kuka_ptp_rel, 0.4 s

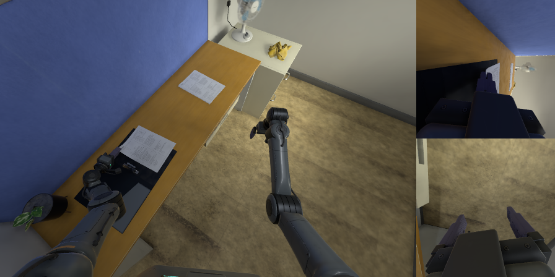R joints 27 1 1 72 2 -99 -4, 584 -265 131, 0 0 -100, 0 -100 0, 94. L joints 27 13 107 39 -59 -54 8, 482 574 28, 90 -11 -42, 36 -38 85, 2. Torso joints 507. Base. Camera 219 4 867, 41 3 -91, 7 -100 0

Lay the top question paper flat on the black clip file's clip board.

L: PTP_REL {A1 -0.67, A2 0.71, A3 1.02, A4 -0.34, A5 -1.46, A6 -0.70, A7 1.00}
L: GRIP(0.0)
